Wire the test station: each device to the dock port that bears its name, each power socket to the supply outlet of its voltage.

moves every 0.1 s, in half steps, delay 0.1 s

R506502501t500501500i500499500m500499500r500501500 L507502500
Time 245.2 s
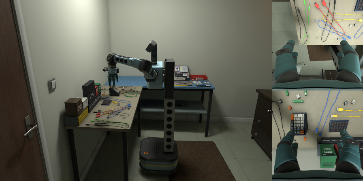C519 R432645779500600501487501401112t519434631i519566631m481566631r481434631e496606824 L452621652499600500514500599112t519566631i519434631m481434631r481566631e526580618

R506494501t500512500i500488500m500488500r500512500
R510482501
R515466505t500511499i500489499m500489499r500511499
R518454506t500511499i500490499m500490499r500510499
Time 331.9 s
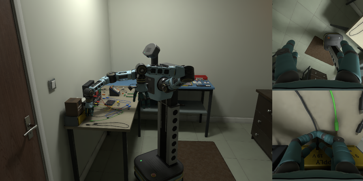C519 R394696649496600501489500401000t519494629i519503629m481510630r481490630e445622707 L510622534500600500454500589112t519566631i519434631m481434631r481566631e587580548

R486502504501500506500
R484502505
R482502504
R480502505500502504500
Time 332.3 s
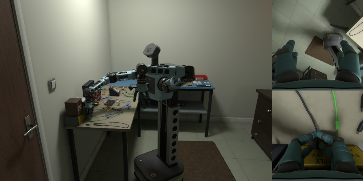C519 R393697649494600501489500401000t519494629i519503629m481510630r481490630e445622706 L510622534500600500454500589112t519566631i519434631m481434631r481566631e587580548

R480502505
R480502505
R478502506
R478502506499500503500
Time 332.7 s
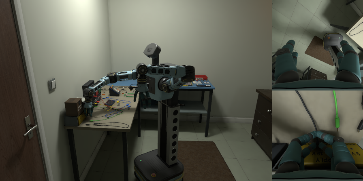C519 R392696649493600501489500401000t519494629i519503629m481510630r481490630e445623705 L510621534500600500454500589112t519566631i519434631m481434631r481566631e587579548

hold
hold
hold
hold
R501500502501500502500t499525483i500464469m500460467r500541467
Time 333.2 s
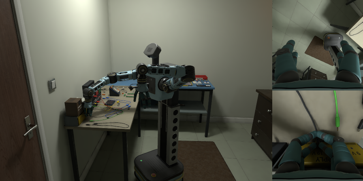C519 R391696649493600501489500401000t519494629i519503629m481510630r481490630e445623704 L510621534500600500454500589112t519566631i519434631m481434631r481566631e586579548

R516498500500500500500t499513492i500480486m500474484r500526484
R518498498t500497501i500502500m500496498r500504498
Rt500491502i500512502m500505501r500495501
Rt500490502m500505501
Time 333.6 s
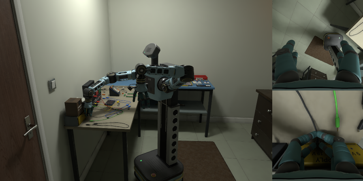C519 R392696649493600501489500401000t518494629i519504629m481510630r481489630e445622706 L509622534500600500454500589112t519566631i519434631m481434631r481566631e586579548

Rt500492502i500508502m500505501r500496501
Rt500498500m500503500r500498500
R506498501t500498500i500504501m500503500r500497500
R511482498
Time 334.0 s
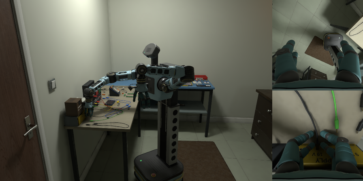C519 R393696649493600501489500401015t519484631i519514631m481516631r481484631e445622707 L510622534500600500454500589112t519566631i519434631m481434631r481566631e587580548

R524466493500496500500e499484498
R540462473499490498500
R557474451500484496500
R573488427500476493500
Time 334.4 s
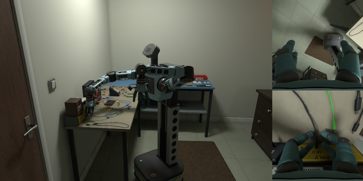C519 R396692647493600500491500400019t519482631i519517631m481517631r481482631e445619708 L509622534500600500454500589112t519566631i519434631m481434631r481566631e587580548

R586498410501470490500
R589502403501466490500
R586502407499468491500e509512427
R573504425500474493500e510510433
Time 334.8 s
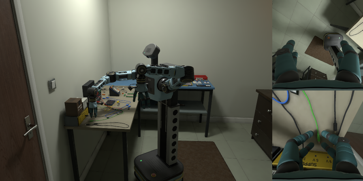C519 R408691633498600500507500400019t519482631i519517631m481518631r481482631e445620700 L509622534500600500454500589112t519566631i519434631m481434631r481566631e587580548

R557504444500480496500
R534504467501488497500
hold
hold
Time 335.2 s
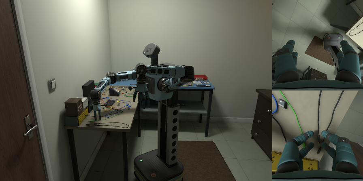C519 R419691622501600500520500402019t519482631i519517631m481518631r481482631e447620692 L509622534500600500454500589112t519566631i519434631m481434631r481566631e587580548

hold
R503516501t500501500i500498500m500499500r500501500
R501532502t500504499i500492498m500493498r500507498
R501546502t500501500i500498500m500499500r500501500
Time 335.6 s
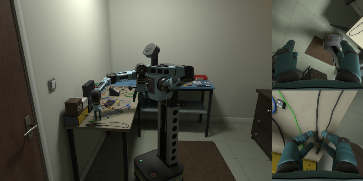C519 R419692622502600500521500402019t519482631i519517631m481517631r481482631e447620691 L509622534500600500454500589112t519566631i519434631m481434631r481566631e587580548

R501550502498498501500i500501500
R503544501r500498501
R506532501
R506518501
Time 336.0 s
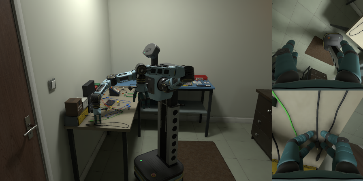C519 R418700622502600500522500402016t519484631i519515631m481516631r481484631e447624690 L509622534500600500454500589112t519566631i519434631m481434631r481566631e587580548

hold
hold
Rt500505500i500495500m500495500r500505500
hold
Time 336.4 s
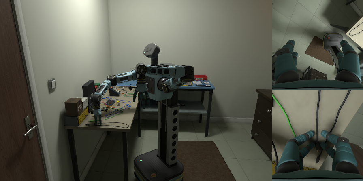C519 R418702622501600500522499402016t519484631i519516631m481516631r481484631e448626690 L509622534500600500454500589112t519566631i519434631m481434631r481566631e587580548

R504502500t500505500m500495500r500505500
Rt500504499i500494498m500494498r500507498
Rt500508496i500487494m500487494r500514494
Rt500500501i500500501m500499500r500503500
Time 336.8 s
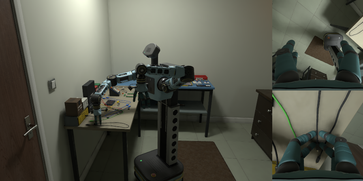C519 R418702622501600500522500402003t519490630i519509630m481511631r481488631e448626690 L509622534500600500454500589112t519566631i519434631m481434631r481566631e587580548

Rt500498501
Rt500501500i500498500m500495498r500505498
Rt500499500i500502500m500498500r500502500
hold
hold
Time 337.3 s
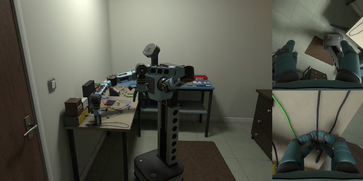C519 R418702622501600500522499402001t519491630i519508630m481512631r481488631e448626690 L509622534500600500454500589112t519566631i519434631m481434631r481566631e587580548

Rt500502499i500496499m500495498r500504498
R503500501t500506497i500489496m500489495r500511495
Rt500511495i500482492m500482491r500518491
Rt500512494i500481489m500478488r500522488
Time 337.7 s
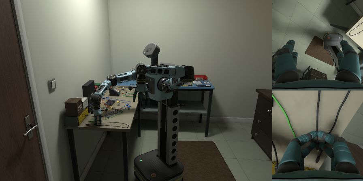C519 R418702622501600500522499402000t519492630i519506630m481511631r481488631e448626690 L509622534500600500454500589112t519566631i519434631m481434631r481566631e587580548

Ri500482490r500522489
hold
hold
R500482504501502502500t500509496i500486492m500482491r500519491
R495464508501506502500t500511495i500482490m500478489r500522489
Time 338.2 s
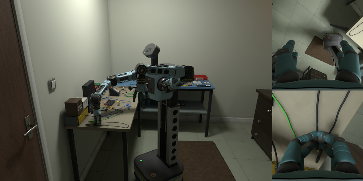C519 R418702622502600500522499402000t519493629i519505629m481510631r481489631e448626690 L509622534500600500454500589112t519566631i519434631m481434631r481566631e587580548

R485446514499510503500t500521488i500469478m500465476r500535476
R474440518499514503500t500528480i500461464m500456462r500544462e495474508
R453454534500524504500i500461463m500456461
R433474544500532504500r500544461
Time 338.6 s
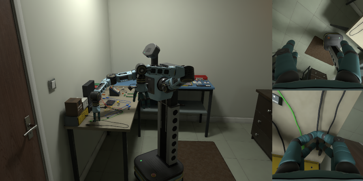C519 R416696623501600500518500402000t519494629i519504629m481510630r481489630e447622693 L509622534500600500454500589112t519566631i519434631m481434631r481566631e587580548

R420500554499538506500
R420516554500538507500
R437528543501530506500
R459530532500522504500
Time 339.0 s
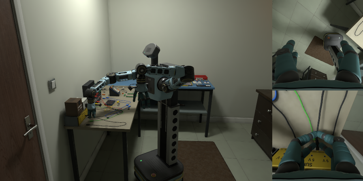C519 R402692632498600499497499400000t519495628i519504629m481509630r481489630e446621695 L509622534500600500454500589112t519566631i519434631m481434631r481566631e587580548

R483522518
hold
R504502502501502502500
hold
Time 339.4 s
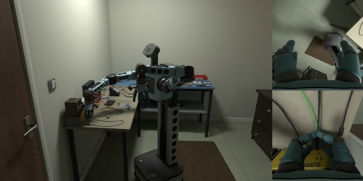C519 R396696636496600500487499401000t519495628i519504629m481509630r481489630e446623695 L509622534500600500454500589112t519566631i519434631m481434631r481566631e587580548

hold
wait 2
R506500501
R502500499
R500500496501500502500
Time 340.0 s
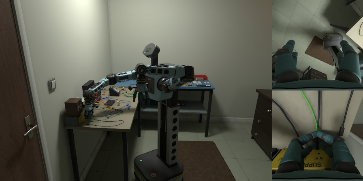C519 R396696635496600500487500401000t519495628i519504629m481509630r481489630e446623694 L509622534500600500454500589112t519566631i519434631m481434631r481566631e587580548

R498500497
R497498499
R497498502
R497498502
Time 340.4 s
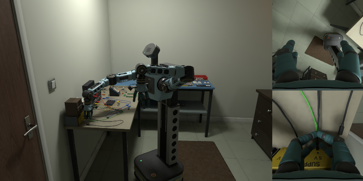C519 R395696635495600501487500401000t519495628i519504629m481509630r481489630e447624692 L509622534500600500454500589112t519566631i519434631m481434631r481566631e587580548

R498498504
R498498504
R498500504499500503500
R495500503
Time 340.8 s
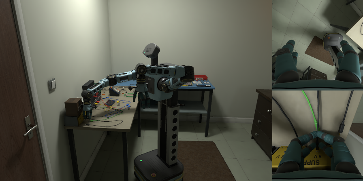C519 R393696635496600501487500401000t519495628i519504629m481509630r481489630e447624691 L509622534500600500454500589112t519566631i519434631m481434631r481566631e587580548

R493500504500500504500
R490500506500500504500
R487502506501500506500
R485502507
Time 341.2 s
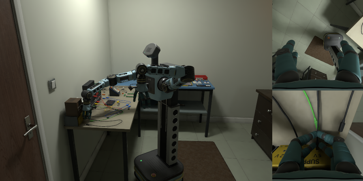C519 R392696635494600501487500401000t519495628i519504629m481509630r481489630e447624690 L510622534500600500454500589112t519566631i519434631m481434631r481566631e587580548

R485502507
R485502507
R482502509
R479504508
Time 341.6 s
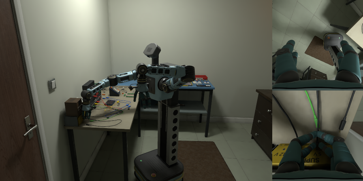C519 R391696635493600501487500401000t519495628i519504629m481509630r481489630e448625688 L510621534500600500454500589112t519566631i519434631m481434631r481566631e587579548

hold
R499508503500500500500 L494504499
R500506504499500503500
hold
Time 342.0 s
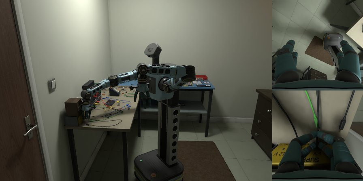C519 R390696635494600501487501401000t519495628i519504629m481509630r481489631e449626685 L511621534500600500454500589112t519566631i519434631m481434631r481566631e586579548

hold
hold
R496504505
hold
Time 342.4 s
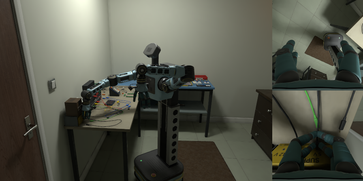C519 R391696635493600501487500401000t519495628i519504629m481509630r481489631e448625688 L510622534500600500454500589112t519566631i519434631m481434631r481566631e586579548

R499502506499500503500t500523484i500465470m500461468r500541467
R503502505t500512494i500480487m500476486r500527485
R506502506t500495501i500503500m500499498r500504498
Rt500490503i500511502m500506501r500496501
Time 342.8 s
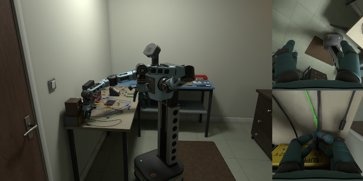C519 R391696635492600501487500401000t519495628i519504629m481509630r481489631e448625689 L510622534500600500454500589112t519566631i519434631m481434631r481566631e586579548

R505502504t500490503i500512503m500506501
Rt500494502i500511503
R514488501t500492500i500511501m500509500r500492500 L509502499
R523468503500498500500t500494500i500506500m500507500
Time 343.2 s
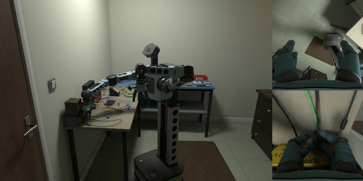C519 R390697635492600501487500401015t519484631i519515631m481515631r481486631e447625691 L509622534500600500454500589112t519566631i519434631m481434631r481566631e587580548

R537462510499488498500m500504500r500495500
R552468524500474496500
R574482541499456491500
R593492556502440487500e495492592
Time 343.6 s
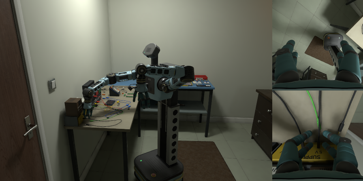C519 R395692637492600500493500400026t519479631i519521632m481521631r481479631e446622697 L509622534500600500454500589112t519566631i519434631m481434631r481566631e587580548

R607498568503430486500e500494596
R614500571507422484500e506498586
R617500572508420483500e509500576
R616502570510420482500e512496570
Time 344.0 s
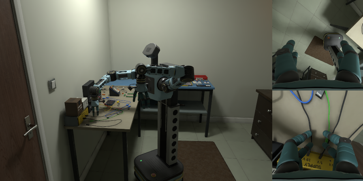C519 R411691647498600500531500405026t519479631i519521632m481521631r481479631e445619715 L509622534500600500454500589112t519566631i519434631m481434631r481566631e587580547

R616502570511420484500
R615502568512420485500
R613502566516420488500
R612502565517420490500
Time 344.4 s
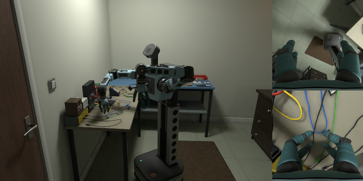C519 R430691659505600506571501429026t519479631i519521631m481521631r481479631e448618728 L509622534500600500454500589112t519566631i519434631m481434631r481566631e587580548

R608502561517422490500
R601502558516426492500
R586504548515438493500e508500516
R570506537511450495500e506500513
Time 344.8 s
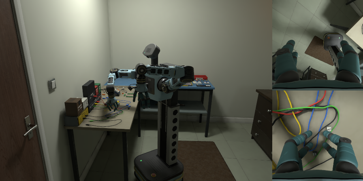C519 R448691670504598518595502468026t519479631i519521631m481521631r481479631e450618734 L509622534500600500454500589112t519566631i519434631m481434631r481566631e587580548

R547504523508468498500e502496503
Re502504503
hold
R504502500502498499500
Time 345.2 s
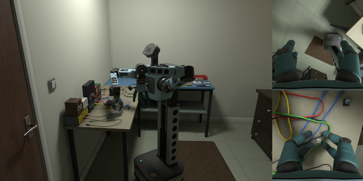C519 R457692675501597523600502490026t519479631i519521631m481521631r481479631e451618735 L509622534500600500454500589112t519566631i519434631m481434631r481566631e587580548

hold
hold
R506502499499518498500i500501500m500501500r500499500
R508502498501538497500
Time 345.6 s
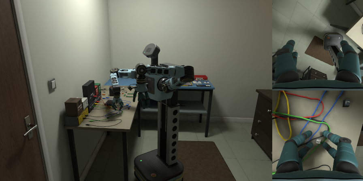C519 R457692676501597524600501492026t519479631i519521631m481521631r481479631e451618735 L509622534500600500454500589112t519566631i519434631m481434631r481566631e587580548

R510502496501564497500
R513504494499582498500
R515504493500602500500e509502518
R515504491500616500500
